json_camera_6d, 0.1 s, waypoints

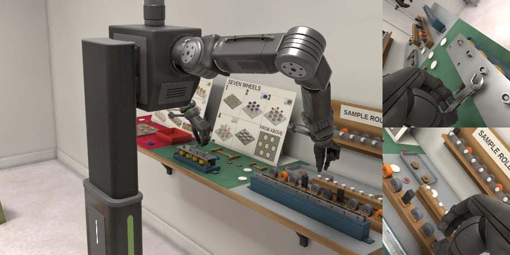R 393 120 1414, 0 96 26, 60 -21 77, 16, tips 12 25 104, 20 54 105, 5 54 106, -8 33 55, -18 33 50. L 43 66 1920, 12 92 38, -67 -20 71, 6, tips 12 -30 104, 20 -49 104, 5 -49 105, -8 -35 47, -17 -32 45. Base. Camera 640, 1 -96 -27
{"right": {"position": [0.393, 0.120, 1.414], "rotation": [-0.800, -0.161, 0.578, 0.600, -0.209, 0.773], "gripper": 0.016, "thumb": [0.012, 0.025, 0.104], "index": [0.020, 0.054, 0.105], "middle": [0.005, 0.054, 0.106], "ring": [-0.008, 0.033, 0.055], "little": [-0.018, 0.033, 0.050]}, "left": {"position": [0.043, 0.066, 1.920], "rotation": [-0.731, 0.341, -0.591, -0.671, -0.200, 0.714], "gripper": 0.006, "thumb": [0.012, -0.030, 0.104], "index": [0.020, -0.049, 0.104], "middle": [0.005, -0.049, 0.105], "ring": [-0.008, -0.035, 0.047], "little": [-0.017, -0.032, 0.045]}, "base": [0.000, 0.000, 0.000]}

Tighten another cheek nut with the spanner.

{"right": {"position": [0.394, 0.120, 1.414], "rotation": [-0.800, -0.162, 0.577, 0.600, -0.209, 0.773], "gripper": 0.016, "thumb": [0.012, 0.025, 0.104], "index": [0.020, 0.054, 0.105], "middle": [0.005, 0.054, 0.106], "ring": [-0.008, 0.033, 0.055], "little": [-0.018, 0.033, 0.050]}, "left": {"position": [0.038, 0.068, 1.912], "rotation": [-0.724, 0.374, -0.580, -0.673, -0.202, 0.711], "gripper": 0.000, "thumb": [0.013, -0.043, 0.099], "index": [0.018, -0.043, 0.103], "middle": [0.005, -0.041, 0.101], "ring": [-0.009, -0.034, 0.047], "little": [-0.017, -0.032, 0.045]}, "base": [0.000, -0.001, 0.000]}
